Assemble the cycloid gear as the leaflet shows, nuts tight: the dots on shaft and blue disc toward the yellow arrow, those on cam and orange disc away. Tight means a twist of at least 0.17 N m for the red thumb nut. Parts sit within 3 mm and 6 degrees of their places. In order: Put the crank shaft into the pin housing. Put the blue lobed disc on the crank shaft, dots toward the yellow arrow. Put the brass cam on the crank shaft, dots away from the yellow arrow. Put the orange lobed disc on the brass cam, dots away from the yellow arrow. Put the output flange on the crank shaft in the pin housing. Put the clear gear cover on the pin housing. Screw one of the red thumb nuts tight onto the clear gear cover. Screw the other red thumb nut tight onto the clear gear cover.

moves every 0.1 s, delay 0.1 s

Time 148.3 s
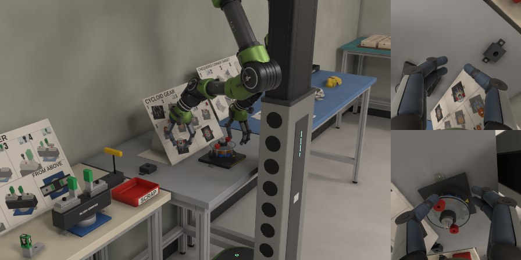C520 R547684744500600500566500425059t500460645i512536647m488537646e594604805 L488673704499600500401499515030t500524645i512476646m488477646e554589637

R495491478
R488488480t500503500
R483489488t500498501
R481493496t500496501
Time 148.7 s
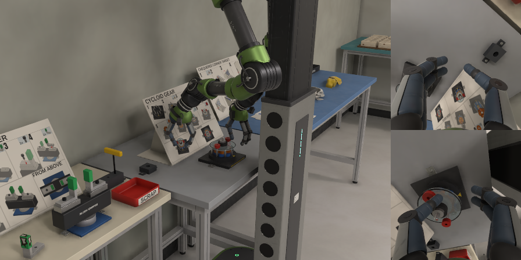C520 R546682737500600500566500425053t500467645i512536647m488537646e591605801 L488674704499600500401499515030t500524645i512476646m488477646e554589637

R482499504
R485505511t500497500
R491509516
R497511519
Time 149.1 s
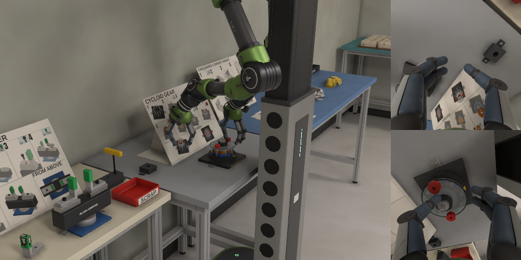C520 R540681738500600500566500425055t500464645i512536647m488537646e593606798 L488674704499600500401499515030t500524645i512476646m488477646e554589637

R505512519
R512511519t500495501
R518511514t500494502
R521510509
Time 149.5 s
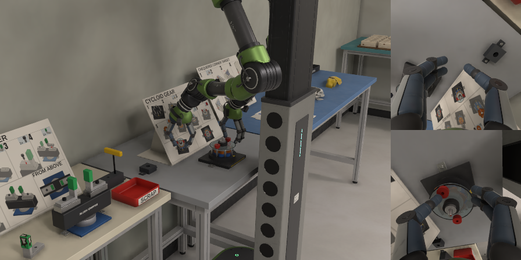C520 R541682743499600501566502425055t500464644i512536647m488537646e595605800 L488674704499600500401499515030t500524645i512476646m488477646e554589637

R521508500t500495502
R519508494t500496502
R514505488t500499502
R507501482t500503502
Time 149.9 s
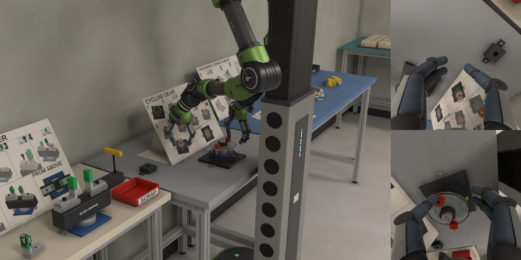C520 R546683743498600502567503425064t500455645i512536647m488537646e594604804 L488674704500600500401500515030t500524645i512476646m488477646e554589637

R498497480t500507501
R490493480t500512501
R483492482t500516500
R478493484t500520500
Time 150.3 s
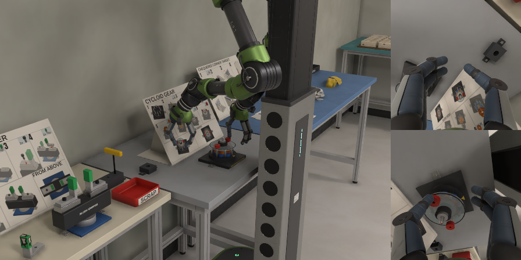C520 R547682740500600503565502424073t500446646i512536647m488537646e592605802 L488673705499600500401499516030t500524645i512476646m488477646e554589637

R480498492t500525499
R485505506t500509498
R491509515t500498499
R498511521t500494500
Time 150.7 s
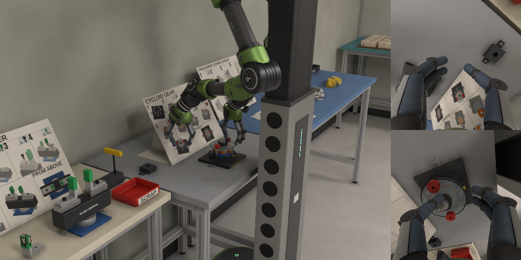C520 R540681737500600500566500425051t500468645i512536647m488537646e592606798 L487674704500600500401500515030t500524645i512476646m488477646e554589636

R505509521
R513507520t500494500
R519507515
R522506507
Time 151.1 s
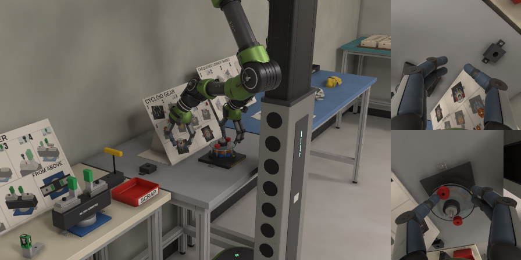C520 R541683743499600500567501426061t500458645i512536647m488537646e595605800 L487674704500600500401500515030t500524645i512476646m488477646e554589636

R521502497t500504501
R518500489t500505501
R511497483t500507500
R504494479t500507500
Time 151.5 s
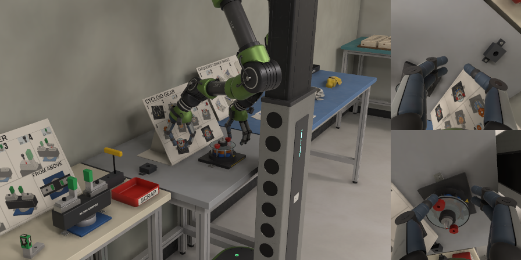C520 R547684743500600500566500425062t500457646i512536647m488537646e594604804 L488673704499600500401499515030t500524645i512476646m488477646e554589637

R495491478t500508500
R488488479t500506500
R480487482t500504499
R480492493t500499499
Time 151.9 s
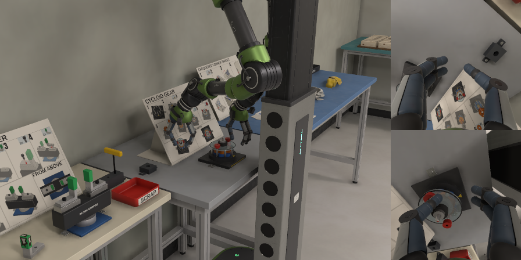C520 R546682737500600500566500425054t500465646i512536647m488537646e592605801 L488673704499600500401499515030t500524645i512476646m488477646e554589637

R482499502t500497500
R485505510
R491509517t500497500
R497511520
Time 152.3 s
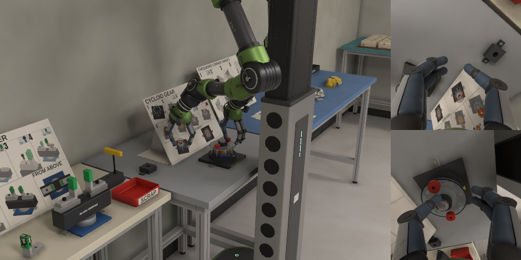C520 R540681738500600500566500425056t500463646i512536647m488537646e593606798 L487674704500600500401500515030t500524645i512476646m488477646e554589636

R505509519
R512507516
R518506512
R521505507t500501501
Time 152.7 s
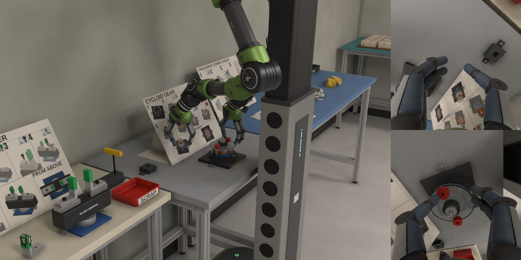C520 R541683743499600500567501426061t500459645i512536647m488537646e595605800 L487674704500600500401500515030t500524645i512476646m488477646e554589637

R521504498t500505501
R518502490t500508501
R512498483t500509500
R504494479t500509500
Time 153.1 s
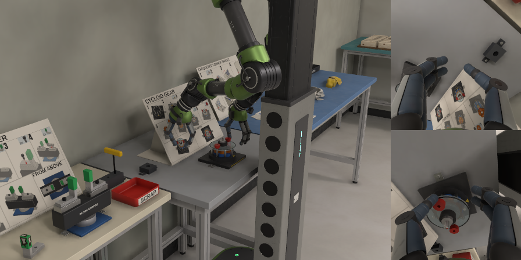C520 R547684744500600501566501425063t500457646i512536647m488537646e594604804 L488673705499600500401499515030t500524645i512476646m488477646e554589637

R496490478t500510499
R488487479t500508499
R481487482t500506499
R480492492t500500499
